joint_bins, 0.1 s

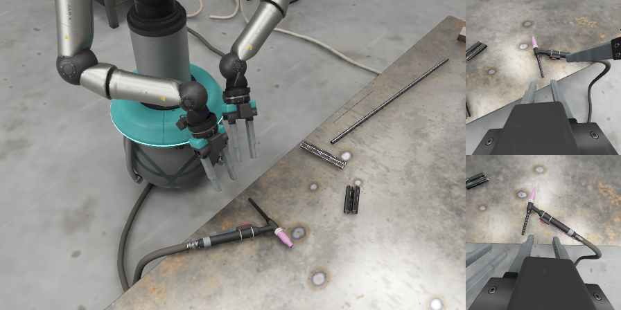R joints 6 25 -31 97 8 -67 38, 413 -164 134, 46 -2 -89, -6 -100 0, 40. L joints 46 19 -104 87 1 -46 91, 386 -59 120, 54 -35 -77, -38 -91 15, 30. Torso joints 15. Camera 891 -646 1009, -45 48 -75, 72 69 1

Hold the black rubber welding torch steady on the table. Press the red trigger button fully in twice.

done
